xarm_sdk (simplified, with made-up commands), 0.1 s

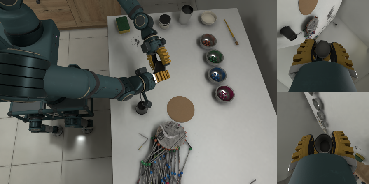R 652 -178 190, 79 40 -47, -56 13 -82, 47. L 662 -122 192, 30 -89 -34, 56 -12 82, 38. Camera 527 -518 896, 4 37 -93, 100 -9 1
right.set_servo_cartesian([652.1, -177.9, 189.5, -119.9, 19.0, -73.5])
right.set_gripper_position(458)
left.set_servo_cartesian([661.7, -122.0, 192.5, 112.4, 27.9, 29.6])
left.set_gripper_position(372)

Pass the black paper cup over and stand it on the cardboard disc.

right.set_servo_cartesian([651.9, -177.8, 189.3, -119.9, 18.9, -73.5])
right.set_gripper_position(433)
left.set_servo_cartesian([661.6, -122.1, 192.5, 112.4, 27.9, 29.6])
left.set_gripper_position(596)
